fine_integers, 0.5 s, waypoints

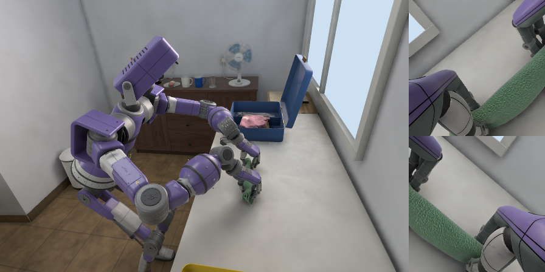R 597 -82 20, 1 0 -100, 98 21 1, 12, tips 15 26 125, 20 54 126, 3 53 127, -13 48 122. L 589 78 21, 2 -1 -100, -99 10 -2, 10, tips 15 -26 126, 19 -52 126, 3 -50 127, -13 -49 123. Base. Camera 631 -801 690, -24 84 -49, 97 23 -7
59702,-8228,1982,19733,24312,133,1250,1503,2626,12513,2038,5430,12619,328,5321,12657,-1296,4825,12188,58881,7776,2143,-20962,23283,-235,1005,1465,-2596,12572,1884,-5160,12578,322,-5043,12655,-1322,-4908,12280,0,0,0

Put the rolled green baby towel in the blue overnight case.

59843,-8224,3692,19610,24380,252,0,1750,5202,11709,1961,3991,12017,442,4336,12158,-1261,4675,12120,58925,7837,3465,-20898,23210,-104,17,1746,-5558,11657,1959,-3703,12034,450,-4201,12261,-1259,-4736,12184,-5,-1,0
